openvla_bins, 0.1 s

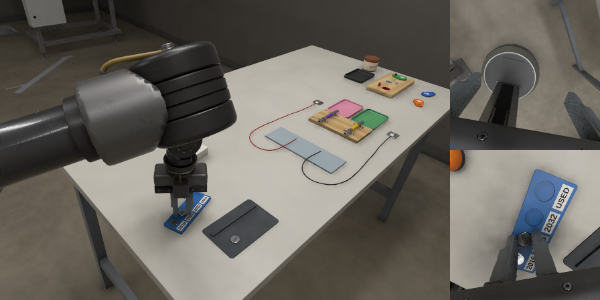R -100 138 762, -5 81 58, 99 -1 10, 19. L -635 -107 544, -5 81 58, 99 -1 10, 110. Camera 581, 5 -81 -58

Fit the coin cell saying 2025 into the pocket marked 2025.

128 128 128 128 128 128 80 128 128 128 128 128 128 255
